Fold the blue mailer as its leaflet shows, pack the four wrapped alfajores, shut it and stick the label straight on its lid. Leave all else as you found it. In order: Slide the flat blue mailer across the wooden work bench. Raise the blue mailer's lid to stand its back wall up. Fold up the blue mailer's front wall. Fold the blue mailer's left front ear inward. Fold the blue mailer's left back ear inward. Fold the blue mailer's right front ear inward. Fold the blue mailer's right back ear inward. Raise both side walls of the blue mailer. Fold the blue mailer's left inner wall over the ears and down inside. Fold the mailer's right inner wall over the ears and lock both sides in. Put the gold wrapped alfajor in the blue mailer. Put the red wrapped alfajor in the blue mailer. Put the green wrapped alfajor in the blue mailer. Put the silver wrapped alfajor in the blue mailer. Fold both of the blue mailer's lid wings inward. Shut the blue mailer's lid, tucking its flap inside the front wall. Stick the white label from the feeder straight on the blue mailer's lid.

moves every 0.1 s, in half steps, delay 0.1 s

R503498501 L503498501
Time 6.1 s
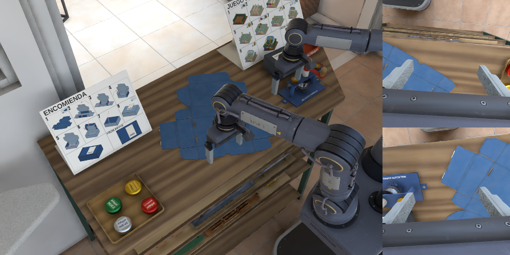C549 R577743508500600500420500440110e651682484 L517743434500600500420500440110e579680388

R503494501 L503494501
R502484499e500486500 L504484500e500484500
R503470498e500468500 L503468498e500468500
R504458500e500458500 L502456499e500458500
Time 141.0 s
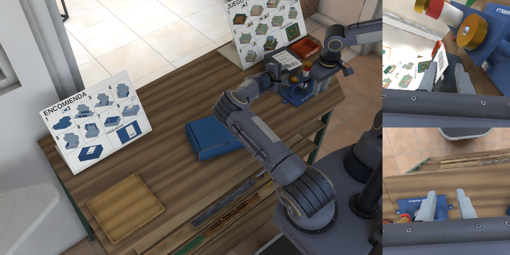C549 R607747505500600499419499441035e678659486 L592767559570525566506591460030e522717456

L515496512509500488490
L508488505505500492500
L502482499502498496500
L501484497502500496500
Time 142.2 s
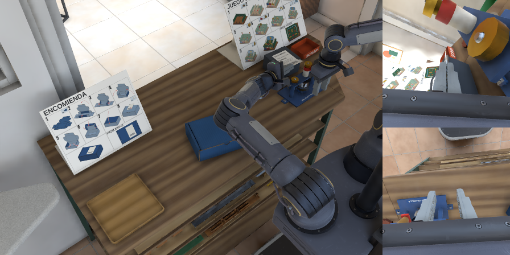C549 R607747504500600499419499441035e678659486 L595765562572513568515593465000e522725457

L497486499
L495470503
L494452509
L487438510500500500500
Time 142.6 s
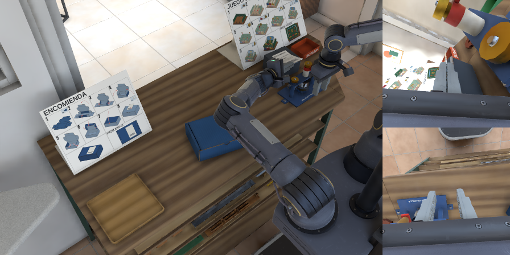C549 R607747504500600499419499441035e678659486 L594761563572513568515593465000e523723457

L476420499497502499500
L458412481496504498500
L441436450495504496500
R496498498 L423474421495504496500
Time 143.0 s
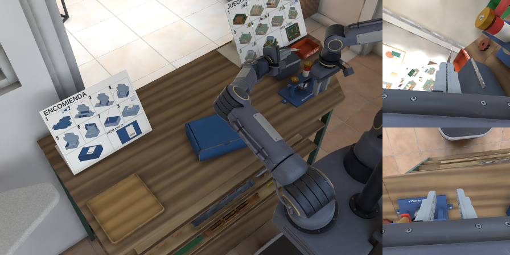C549 R607747505500600499419499441035e678659486 L587744561574514566516592463000e522709454

R482502497500504500500 L417496408497506495500
R463506497500506500500 L420502406497506495500
R444508497500508500500 L419504404495506496500
R432510497502508499500 L419502404495506496500
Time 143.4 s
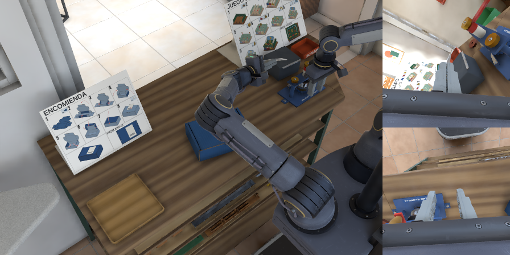C549 R601748504500600499417499444035e675661491 L569743541576514563517590459000e508702438

R428512498502508499500 L420502406495506496500e466474427
R425512497501508502500 L419504404495506496500e473472427
R427512496501508502500 L422504405495506496500
R428510498500508500500 L422502405496506498500
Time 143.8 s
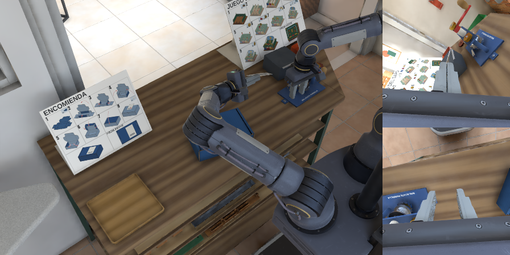C549 R585751504500600500414500449035e662668504 L552744521579514560519587455000e500696421

R426512499500508500500e427534534 L419502404498506497500
R426512499501506502500e430532527 L420504406497506495500
R428512498501506502500e429528518 L421504408495506496500
R428510498501508502500e427528512 L421502408495506496500
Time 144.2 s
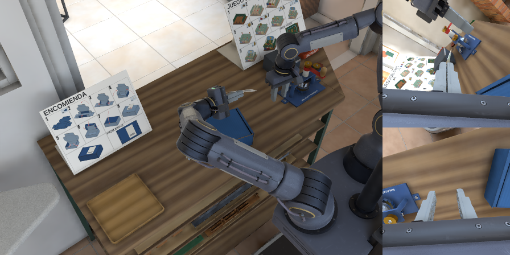C549 R571754504500600500411500454035e646674511 L536745503581514557519586452000e497692405

R429512499500508500500 L430504418495506496500
R429512499500508500500 L442502430495506496500
R435510498501508502500 L457502449496506498500
R442508498501508502500 L470500462498504497500
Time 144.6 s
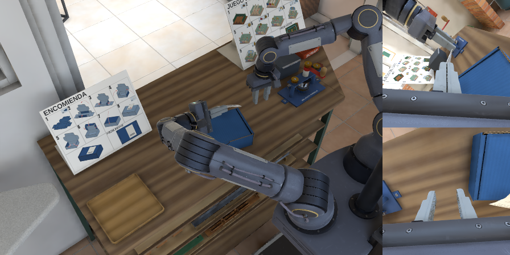C549 R554757504501600500409500459035e630680512 L521745485583513553520583448000e496691395

R458506500501508502500 L487500480498504497500
R469504500501506502500
R486502500501504502500 L503498501
hold
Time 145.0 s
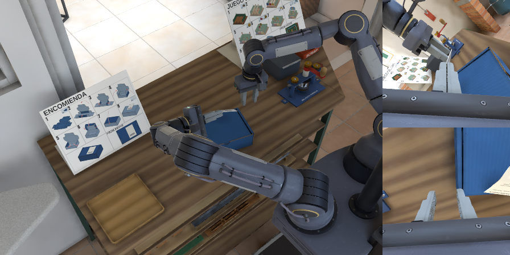C549 R543758504500600500406500465035e620684511 L516746480585513551520582446000e495691393

hold
hold
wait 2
R504498500 L506498501
hold
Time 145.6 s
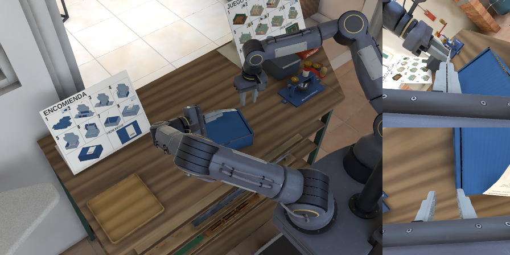C549 R543758504500600500406500465035e620684511 L516746480585513551520582446000e495692394

L506498501
hold
hold
hold
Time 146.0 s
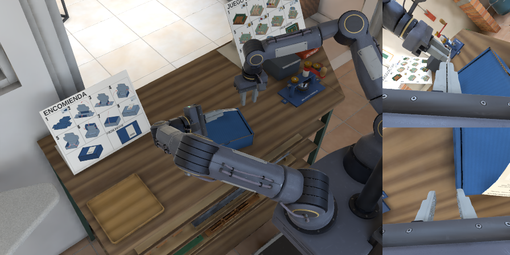C549 R543758504500600500406500465035e620684511 L517746480585513551520582446000e495691394

L501510490503488489500
R500498500 L499522484505480478500
R485498495 L502526485501484478500
R468500490e465520496 L505524490493490485500
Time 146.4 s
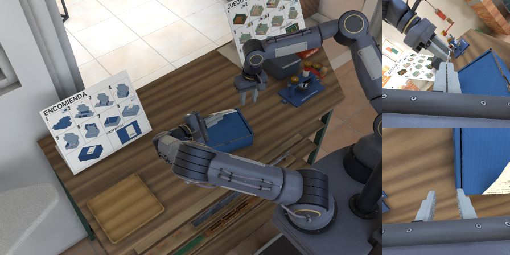C549 R543758504500600500406500465035e620684511 L516748479582505558531581450000e494694390

R448504485 L506522487484496489500
R433504480 L507520484476500491500
R427508477500498500500 L508518486473500491500
R430514478 L506516491476500491500
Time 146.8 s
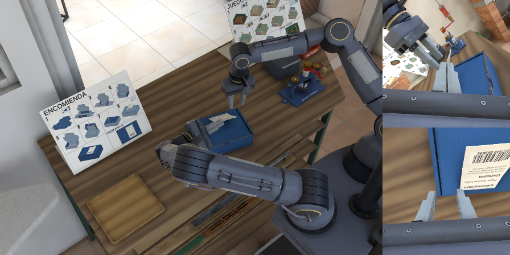C549 R530759500500600500406500465035e609688507 L517754476579504561541570441000e493696389

R441518480 L505514497479500492500
R458520486 L502510499482500494500
R473518491 L504502500489500497500
R483512492
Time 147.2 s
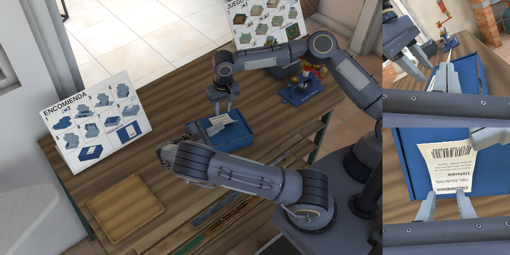C549 R519763497501600500407501465035e596695501 L517757475580508560545558432000e493695391

R492506495
L502498499
hold
hold
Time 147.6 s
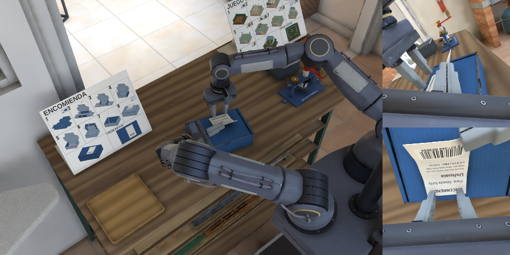C549 R516765496500600500407500464035e594697499 L518757475580509560545557431000e494694391

R503510498e499514506 L503500501
R503522498
R503526498 L501500502499500498500
R503518498
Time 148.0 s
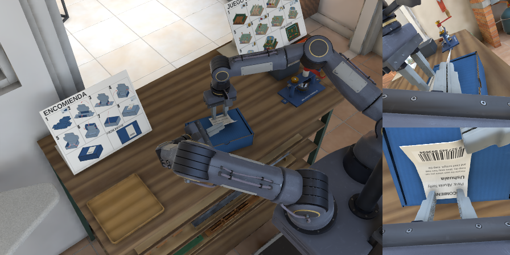C549 R516768495500600500407500464035e594699500 L518757475580509560545557431000e494694391

R503514498 L503500501
R503508498 L504500502498500501513
hold
hold
